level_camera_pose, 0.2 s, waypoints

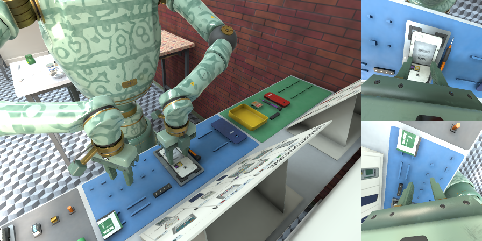R -166 466 317, 0 100 -1, -93 1 37, 42. L -16 514 428, 0 100 0, 80 0 60, 47. Base. Camera 542, -1 64 76, 100 1 0
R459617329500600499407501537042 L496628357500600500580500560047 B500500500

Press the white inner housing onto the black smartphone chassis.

R459616329 L500625359500600500580500560020
